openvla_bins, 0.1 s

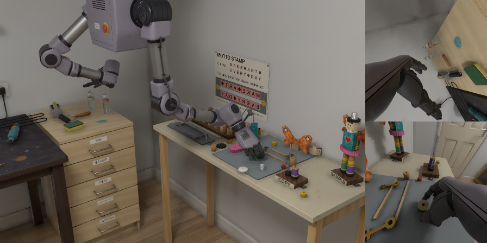R 329 143 1820, 40 76 52, 33 41 -85, 16, tips 15 25 125, 22 68 126, 5 44 74, -11 40 66, -27 38 59. L -495 -195 2241, -89 38 26, -23 13 -96, 96, tips 15 12 123, 26 -105 124, 5 -106 125, -16 -106 122, -40 -102 103. Base. Camera 1643, -3 -93 -37

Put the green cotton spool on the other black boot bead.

128 128 128 128 128 128 25 128 128 128 128 126 128 128 128 128 128 128 128 128 128 128 128 128 128 128 128 128 255 128 128 128 128 128 128 128 128 128 128 128 128 128 128 128 128 128 128
